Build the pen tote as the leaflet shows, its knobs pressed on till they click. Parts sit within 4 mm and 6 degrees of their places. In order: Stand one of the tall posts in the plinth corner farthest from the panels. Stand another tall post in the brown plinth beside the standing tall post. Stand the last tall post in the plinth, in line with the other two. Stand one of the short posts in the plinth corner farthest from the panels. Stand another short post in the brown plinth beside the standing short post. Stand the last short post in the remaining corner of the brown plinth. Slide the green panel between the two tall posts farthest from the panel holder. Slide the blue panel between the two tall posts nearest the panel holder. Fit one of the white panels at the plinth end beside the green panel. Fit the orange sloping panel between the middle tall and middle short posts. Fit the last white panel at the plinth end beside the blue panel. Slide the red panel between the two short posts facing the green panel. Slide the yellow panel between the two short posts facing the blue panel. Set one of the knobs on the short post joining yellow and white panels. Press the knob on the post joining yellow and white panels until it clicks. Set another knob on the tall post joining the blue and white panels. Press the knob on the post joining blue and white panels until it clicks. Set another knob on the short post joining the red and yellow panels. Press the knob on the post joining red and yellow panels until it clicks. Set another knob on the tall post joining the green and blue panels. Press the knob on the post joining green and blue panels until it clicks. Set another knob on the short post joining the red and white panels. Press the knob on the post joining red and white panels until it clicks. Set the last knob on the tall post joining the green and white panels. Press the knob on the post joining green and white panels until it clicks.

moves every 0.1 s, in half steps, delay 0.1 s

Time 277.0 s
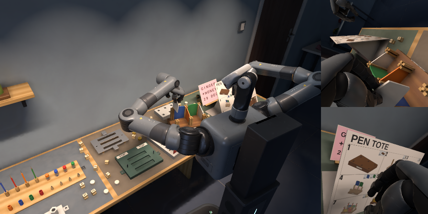C534 R632689570500600500512500599015t517531624i525563625m506562625r487541566e695623487 L535697554491595529404500472000t517460623i524445625m506445624r486457556e474660458

hold
hold
hold
L497504497504502496500
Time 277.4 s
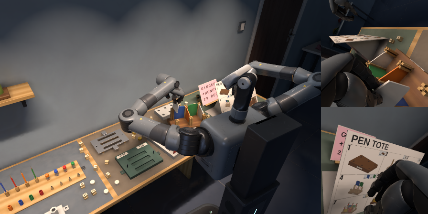C534 R632689569500600500512500599015t517531624i525563625m506562625r487541566e695624487 L535697554491595529404499472000t517460623i524445625m506445624r486457556e474661458

L494510497507502493500
L494512497507502490500
L497512500506502492500
L500510500
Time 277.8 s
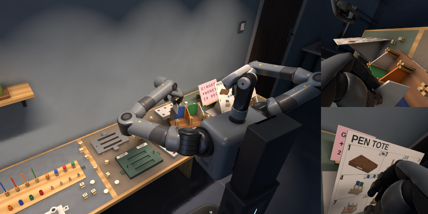C534 R632689569500600500512500599015t517531624i525563625m506562625r487541566e695624487 L534699553496594533404506473000t517460623i524445625m506445624r486457556e472664455

L501510499
L501512499
L500512500
L500512500
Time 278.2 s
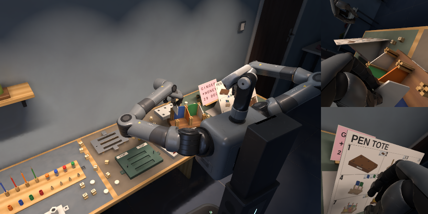C534 R632689569500600500512500599015t517531624i525563625m506562625r487541566e695624487 L535702553497594534404507473000t517460623i524445625m506445624r486457556e472666455

L500512500
L500512500e500500500
L500510500e500500500
L499510499e500500500
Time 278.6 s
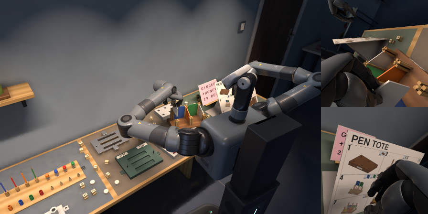C534 R632689569500600500512500599015t517531624i525563625m506562625r487541566e695624487 L534704553497594534404507473000t517460623i524445625m506445624r486457556e472666454

L499512499
L500512500
L501512499
L501510499
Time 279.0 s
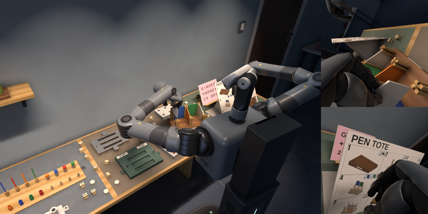C534 R632689569500600500512500599015t517531624i525563625m506562625r487541566e695624487 L534707553497594534404507473000t517460623i524445625m506445624r486457556e472667454

L500510500
L500512500
L500512500
L500512500
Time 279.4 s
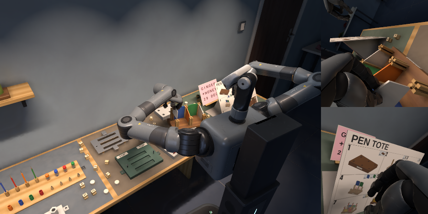C534 R632689569500600500512500599015t517531624i525563625m506562625r487541566e695624487 L534709553497594534404507473000t517460623i524445625m506445624r486457556e472668454

L500512500
L500510500
L500506500
hold
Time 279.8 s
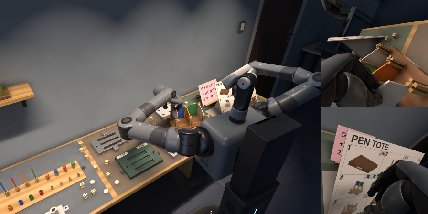C534 R632689569500600500512500599015t517531624i525563625m506562625r487541566e695624487 L534712553497594534404507473000t517460623i524445625m506445624r486457556e472669454

hold
hold
L500512500
L500528500
L500546500
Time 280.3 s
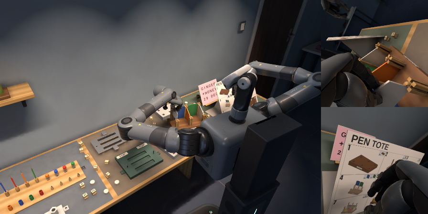C534 R632689569500600500512500599015t517531624i525563625m506562625r487541566e695624487 L535714553497594534404507473000t517460623i524445625m506445624r486457556e472670454

L499554499
L499548499
L500532500t505476489i499514494m500513493
L501520499
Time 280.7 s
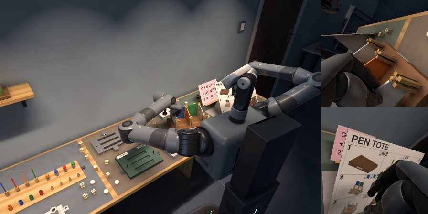C534 R632689569500600500512500599015t517531624i525563625m506562625r487541566e695624487 L534724553497594534404507473000t517460623i524445625m506445624r486457556e473674454

L501512499
L500506500
hold
hold
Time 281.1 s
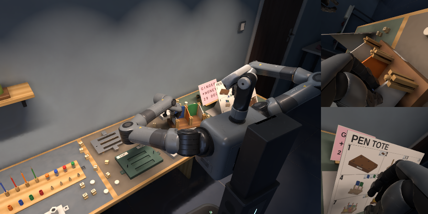C534 R632689569500600500512500599015t517531624i525563625m506562625r487541566e695624487 L535726553497594534404507473000t517460623i524445625m506446624r486457556e473676454

L500498500t503482493i499511496m500509495
Lt501494498i500504499m500503499
L500496500t500501500i500499500m500499500
L500496500t500501500i500499500m500499500
L500492500t500501500i500498500m500498500
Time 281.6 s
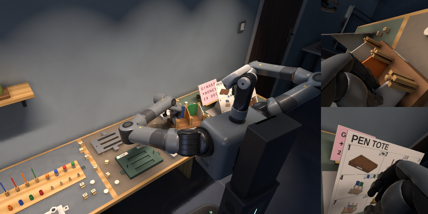C534 R632689569500600500512500599015t517531624i525563625m506562625r487541566e695624487 L535726553497594534404507473001t517462624i524444625m506445625r486457556e473676454

L500490500t500502500i500498500m500498500e497488500
L500486500t500506500i501494500m500494500r500501502
L500482500t500512500i501490500m500489500r500502505
L500468497t500510500r500503506
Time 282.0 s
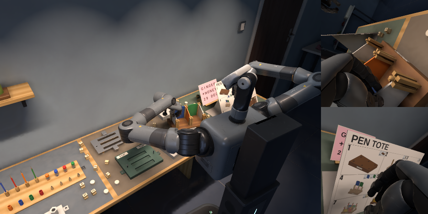C534 R632689569500600500512500599015t517531624i525563625m506562625r487541566e695624487 L534723553497594534404507473009t517465624i525440625m506440625r486457557e473674454

L500458489500502500500m500494500r500502507
L500466460500514500500r500501505
L502480434500526500500r500500504
L502496425499532501500
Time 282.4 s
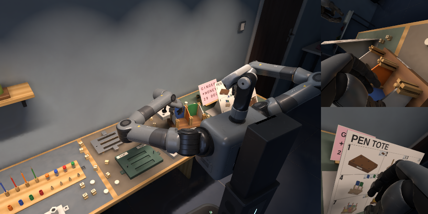C534 R632689569500600500512500599015t517531624i525563625m506562625r487541566e695624487 L535716548499594534402507480025t517474624i525432625m506433625r487460565e471671451

L502504431497534503500
L502506439499536501500r500500501
L502508445499536501500
L500508446499536501500e493496482
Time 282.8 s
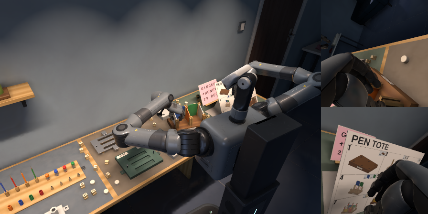C534 R632689569500600500512500599015t517531624i525563625m506562625r487541566e695624487 L535716534507594534400505505025t517474624i525432625m506433625r487460566e468671444

L502508445499536504500
L502506445499538504500
L500506446499538501500
L502506448499536501500
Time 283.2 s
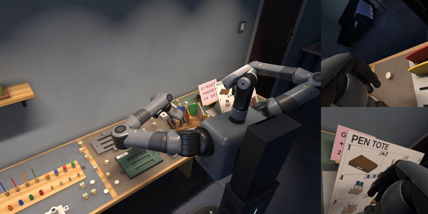C534 R632689569500600500512500599015t517531624i525563625m506562625r487541566e695624487 L536718522513594531405503532025t517474624i525432625m506433625r487460567e467671440

L502506448500536503500
L500506446499536504500
L502508448497536503500
L503510446499536501500
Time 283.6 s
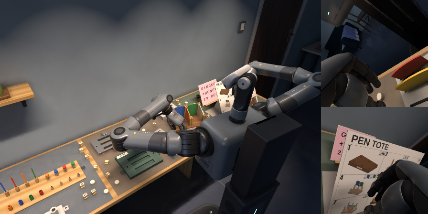C534 R632689569500600500512500599015t517531624i525563625m506562625r487541566e695624486 L536719510519595526417501556025t517474624i525432625m506433625r487460567e467671438

L503512446500536503500e497496492
L502518445500528503500e497494486
L502522448499520501500
L502526459499510501500
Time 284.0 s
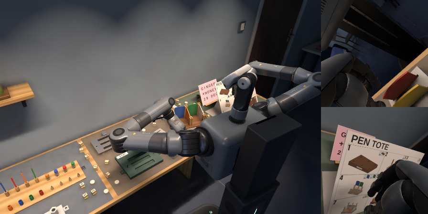C534 R632689569500600500512500599015t517531624i525563625m506562625r487541566e695624487 L537722498524595521432500573025t517474624i525432625m506433625r487460567e466670435

L502526473
L501518487
hold
hold
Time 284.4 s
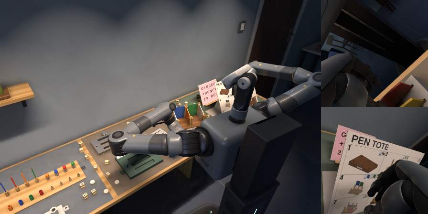C534 R632689569500600500512500599015t517531624i525563625m506562625r487541566e695623487 L537727493524595520434500575025t517474624i525432625m506433625r487460567e466672431

hold
L500508500t500497500i500504500m500503500
L500516500500502500500t500494500i499506500m500505500
L500526500i499506500m500505500
L500532500t500495500i499507500m500505500
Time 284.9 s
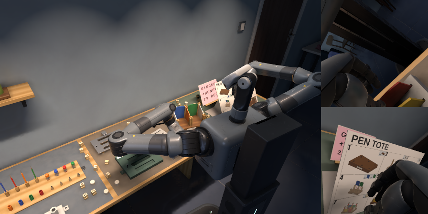C534 R632689569500600500512500599015t517531624i525563625m506562625r487541566e695623487 L538728493524595520434500576020t517472624i525435625m506435625r487460567e466672432

L500528500t500495500i499507500m500505500
L500520500t500495500i499507500m500505500
L500512500t500495500i499507499m500505500
Lt500495500i499506499m500505500
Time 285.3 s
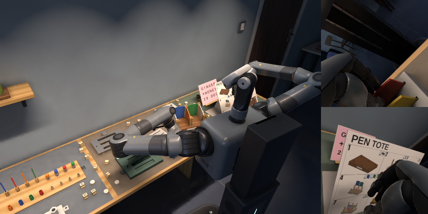C534 R632689569500600500512500599015t517531624i525563625m506562625r487541566e695623487 L538734493524595520435500576007t517465624i524443625m506441625r487460567e466675432

Lt500499500i500502500m500505500
Lt500498499i500502499m500501499
Lt501489496i499507497m500503498r500500499
Lt502479492i499511495m500507495r500500497
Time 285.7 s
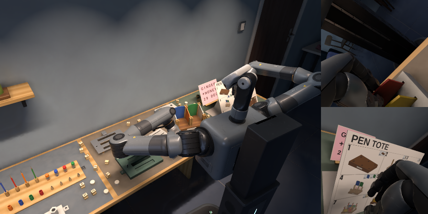C534 R632689569500600500512500599015t517531624i525563625m506562625r487541566e695623487 L538735493524595520435500576002t517464624i524446625m506446625r487460567e466676432

Lt503473489i499515494m500510495
Lt503475489m500510495r500500497
L500496500r500500497
L500484500i499515493r500500497
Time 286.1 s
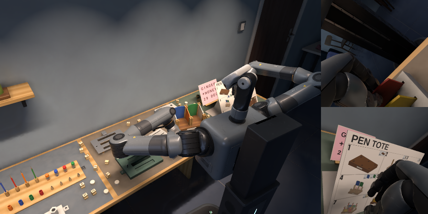C534 R632689569500600500512500599015t517531624i525563625m506562625r487541566e695623487 L538735493524595520435500576000t516461623i524446625m506446624r487460564e466676432

L500472500r500500497
L500460500
L501450501r500500497
L506436511500502500500e499470518
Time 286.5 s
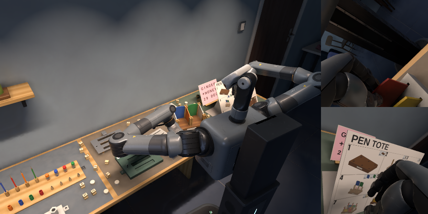C534 R632689569500600500512500599015t517531624i525563625m506562625r487541566e695623487 L538729494524595520435500576000t516461623i524446625m506446624r487460560e466673432

L514426526500506500500
L530428550500508500500r500499498
L541442572497510500500
L551462588497514500500
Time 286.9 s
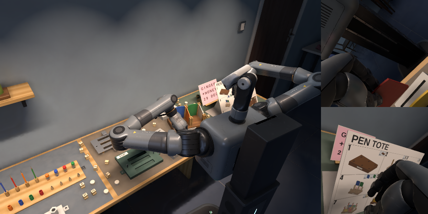C534 R632689569500600500512500599015t517531624i525563625m506562625r487541566e695624487 L541715499524595520437500578000t516461623i524446625m506446624r487459558e467669440

L555478595500518500500t504477490r500498499e556498616
L555482598503520500500
L555482595503522500500
L555482595500522500500
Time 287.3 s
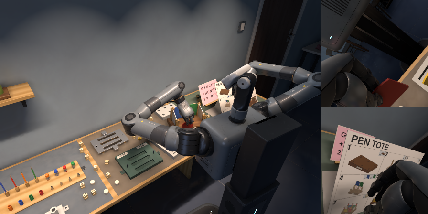C534 R632689570500600500512500599015t517531624i525563625m506562625r487541566e695624487 L552708519527595515448501585000t516461623i524446625m506446624r486457556e478669464

L555484598500522500500
L553484599503522500500
L553486596503522500500e623464573
L549494584503518500500e623452558
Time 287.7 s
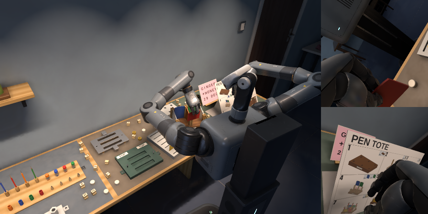C534 R632689569500600500512500599015t517531624i525563625m506562625r487541566e695624487 L563705540529595510463501593000t517461623i524446625m506446624r486457556e500666485

L542502574503510500500e621454543
L527516552503504500500
L511528525
L500528508
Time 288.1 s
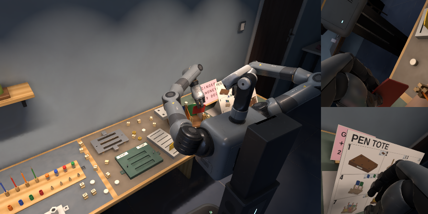C534 R633690569500600500512500599015t517531624i525563625m506562625r487541566e695624486 L573705555530595507472502596000t517461623i524446625m506446624r486457556e525658494

L496514501503500500500
L499502501
hold
hold
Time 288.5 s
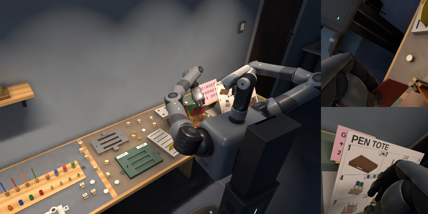C534 R632689569500600500512500599015t517531624i525563625m506562625r487541566e695624486 L573709556530595508472501596000t517461623i524446625m506446624r486457556e527659495

hold
L497504500499500501500
L497508500497498500500
L500510500496496499500
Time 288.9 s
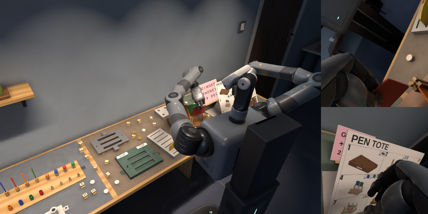C534 R632689569500600500512500599015t517531624i525563625m506562625r487541566e695624486 L573709556530595508472501596000t517461623i524446625m506446624r486457556e528659495

L499510501496498499500
L497512500497500500500
L499512499
L500512500
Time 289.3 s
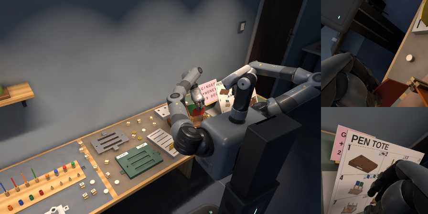C534 R632689569500600500512500599015t517531624i525563625m506562625r487541566e695624486 L573711556530595506471504596000t517461623i524446625m506446624r486457556e530660495

L500510500
L500510500
L500508500
hold
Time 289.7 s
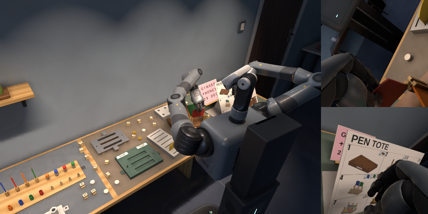C534 R632689569500600500512500599015t517531624i525563625m506562625r487541566e695624486 L572714556530595506471504596000t517461623i524446625m506446624r486457556e530662495

hold
hold
L500514500
L500528500e507504499
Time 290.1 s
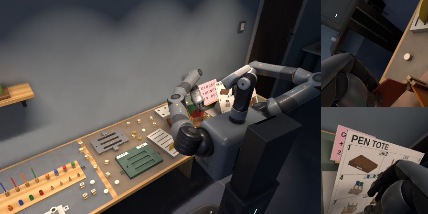C534 R632689569500600500512500599015t517531624i525563625m506562625r487541566e695624486 L573715556530595506471503596000t517461623i524446625m506446624r486457556e530662495

L500544500e514502500
L499552499e516508501
L499546499e516516501
L500532500
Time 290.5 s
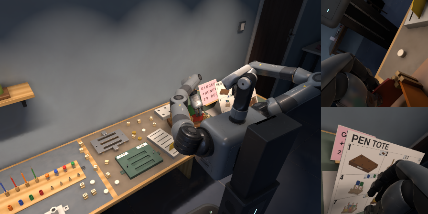C534 R632689569500600500512500599015t517531624i525563625m506562625r487541566e695624487 L572724556530595506471504596000t517461623i524446625m506446624r486457556e533663495

L500520500
L500512500
hold
hold
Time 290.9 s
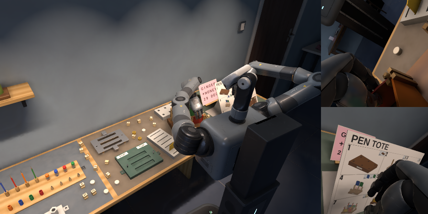C534 R632689569500600500512500599015t517531624i525563625m506562625r487541566e695624487 L573728556530595506471504596000t517461623i524446625m506446624r486457556e536666495

Lt505477490i499516493m500510494
hold
Lt504482493i499512495m500508496
Lt501494498i500504499m500503499
L500500500t499500500i500499500m500499500
L500498500t500501500i500499500m500498500
L500498500t500501500i500498500m500498500
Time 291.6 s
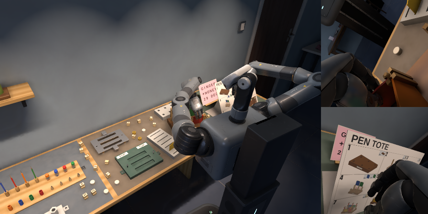C534 R632689569500600500512500599015t517531624i525563625m506562625r487541566e695624487 L572728556530595506471503596000t517463623i524446625m506446624r486457556e536666495

L500494500t500502500i500498500m500498500
L500488500t500505499i501493499m500495500r500501502
L500484500t500511499i501488499m500489500r500501505
L499482499t500509500m500490501r500501505
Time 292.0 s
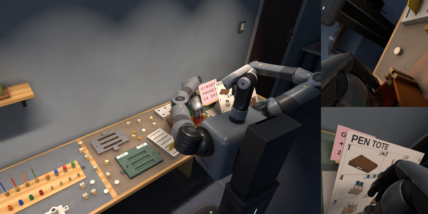C534 R632689569500600500512500599015t517531624i525563625m506562625r487541566e695624487 L573727556530595506471503596006t516465623i524443625m506443624r486457556e535665495

L497468497r500501505
L494454491500498500500r500501505
L480460474500494500500m500499500r500501505e414472490
L465476453500490500500r500501504e380474476
